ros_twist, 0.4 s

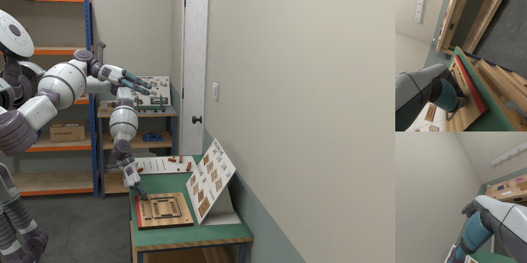R 701 -213 1435, 83 35 -43, 39 -92 2, 119, tips 21 -14 152, 30 130 154, 6 130 155. L 678 -34 859, 52 13 -84, -24 97 0, 0, tips 22 -48 153, 25 -65 155, 9 -54 89. Base. Camera 956 -1736 1729, -2 95 -30, 100 3 3

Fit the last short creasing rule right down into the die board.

right_twist: {linear: {x: 0.000, y: 0.000, z: 0.000}, angular: {x: 0.00, y: 0.00, z: 0.00}}
right_gripper: {position: 0.119}
right_thumb: {thumb_x: 0.000, thumb_y: 0.000, thumb_z: 0.000}
right_index: {index_x: 0.000, index_y: 0.000, index_z: 0.000}
right_middle: {middle_x: 0.000, middle_y: 0.000, middle_z: 0.000}
left_twist: {linear: {x: -0.001, y: -0.001, z: 0.000}, angular: {x: 0.00, y: 0.00, z: 0.00}}
left_gripper: {position: 0.000}
left_thumb: {thumb_x: 0.000, thumb_y: 0.000, thumb_z: 0.000}
left_index: {index_x: 0.000, index_y: 0.002, index_z: -0.001}
left_middle: {middle_x: 0.000, middle_y: 0.000, middle_z: -0.014}
cmd_vel: {linear: {x: 0.000, y: 0.000}, angular: {z: 0.000}}
